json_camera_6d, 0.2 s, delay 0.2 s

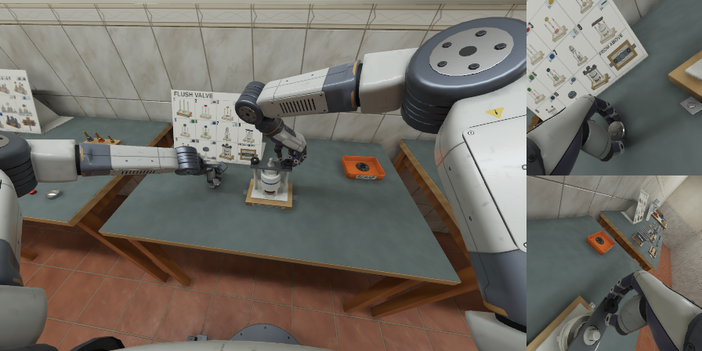R 80 -44 559, -1 71 71, 100 -6 6, 21, tips 16 28 124, 24 63 126, 6 63 125, -10 43 56, -22 42 51. L -197 26 722, 0 71 70, -13 69 -71, 34, tips 15 -22 125, 24 -70 125, 6 -71 126, -10 -42 56, -22 -42 51. Base. Head 3 45. Camera 542, 0 -71 -70
{"right": {"position": [0.080, -0.044, 0.559], "rotation": [-0.084, -0.706, 0.703, 0.996, -0.055, 0.064], "gripper": 0.021, "thumb": [0.016, 0.028, 0.124], "index": [0.024, 0.063, 0.126], "middle": [0.006, 0.063, 0.125], "ring": [-0.010, 0.043, 0.056], "little": [-0.022, 0.042, 0.051]}, "left": {"position": [-0.197, 0.026, 0.722], "rotation": [0.991, 0.094, -0.093, -0.132, 0.695, -0.707], "gripper": 0.034, "thumb": [0.015, -0.022, 0.125], "index": [0.024, -0.070, 0.125], "middle": [0.006, -0.071, 0.126], "ring": [-0.010, -0.042, 0.056], "little": [-0.022, -0.042, 0.051]}, "base": [0.000, 0.000, 0.000], "head": [0.056, 0.781]}

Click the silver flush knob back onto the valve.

{"right": {"position": [0.079, -0.044, 0.558], "rotation": [-0.028, -0.702, 0.712, 1.000, -0.024, 0.016], "gripper": 0.032, "thumb": [0.015, 0.021, 0.124], "index": [0.023, 0.071, 0.126], "middle": [0.006, 0.070, 0.126], "ring": [-0.010, 0.043, 0.056], "little": [-0.022, 0.042, 0.051]}, "left": {"position": [-0.197, 0.026, 0.722], "rotation": [0.991, 0.094, -0.094, -0.132, 0.695, -0.707], "gripper": 0.019, "thumb": [0.016, -0.030, 0.123], "index": [0.023, -0.066, 0.124], "middle": [0.006, -0.067, 0.124], "ring": [-0.010, -0.042, 0.056], "little": [-0.021, -0.041, 0.052]}, "base": [0.000, 0.000, 0.000], "head": [0.054, 0.781]}
